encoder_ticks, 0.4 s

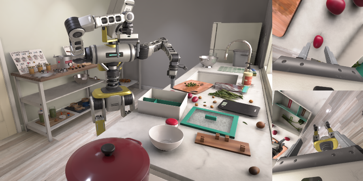R joints 125 8 -79 98 -53 98 -84, 277 39 343, 0 0 -100, 0 -100 0, 110. L joints 76 127 -92 140 85 -74 66, 165 425 79, 1 0 -100, 79 -61 1, 49. Torso joints 481. Base. Camera 1329 -307 504, -88 33 -33, 35 94 0
3469,2140,1145,3166,1444,3167,1096,110,2912,3498,998,3646,3015,1201,2796,49,481,0,0,2048

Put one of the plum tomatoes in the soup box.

3469,2140,1144,3166,1444,3167,1096,110,2905,3486,990,3644,3003,1205,2797,49,481,0,0,2048
